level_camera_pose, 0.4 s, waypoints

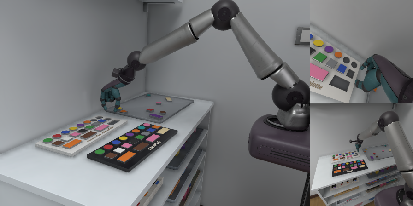R -172 305 987, 0 100 0, -89 0 45, 21, tips 15 22 124, 15 73 125, 7 44 70, -10 40 62, -22 40 55. Base. Camera 362, 1 27 96, 100 -5 0
R457576497500600500411500545021t500500500i500500500m500500500r500500500l500500500 B500500500

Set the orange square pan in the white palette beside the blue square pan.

R466580519500600500416500554022i500501500m499500505r500500504l501499503
